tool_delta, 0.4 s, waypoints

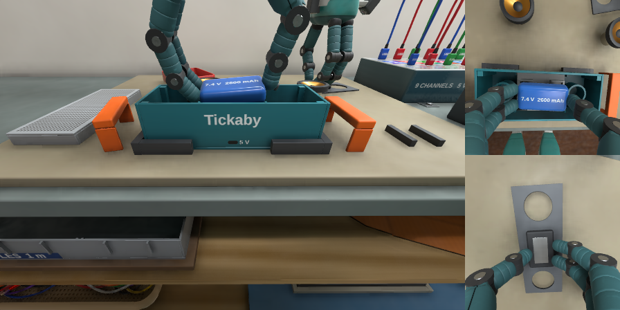R 168 80 406, -1 100 0, 25 0 -97, 25, tips 0 -22 145, 12 21 146, -12 20 147. L -1 43 206, 9 98 19, 100 -9 0, 62, tips 0 40 145, 12 -39 147, -12 -39 147. Base. Head 0 33. Camera 119, 0 55 83, 100 0 0

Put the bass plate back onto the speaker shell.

R500500500500500500479t500510498i500491499m500492498 L499497506501500500486t500481497i500515498m500515498 B500500500
